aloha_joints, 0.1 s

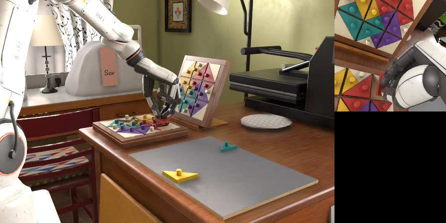R joints -45 20 96 -59 60 67, 586 370 79, 2 0 -100, 97 -25 2, 2, tips 22 55 176, 34 76 178, 9 79 178, -14 60 80, -31 60 72. Torso joints 370. Camera 89 -664 371, 44 87 -24, 89 -45 0
[-0.781, 0.345, 1.672, -1.028, 1.048, 1.172, 0.01, 0.022, 0.055, 0.176, 0.034, 0.076, 0.178, 0.009, 0.079, 0.178, -0.014, 0.060, 0.080, -0.031, 0.060, 0.072, 0.370]

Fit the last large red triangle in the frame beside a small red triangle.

[-0.781, 0.344, 1.676, -1.026, 1.040, 1.168, 0.00, 0.022, 0.061, 0.174, 0.033, 0.073, 0.177, 0.009, 0.076, 0.176, -0.014, 0.061, 0.080, -0.030, 0.059, 0.072, 0.370]
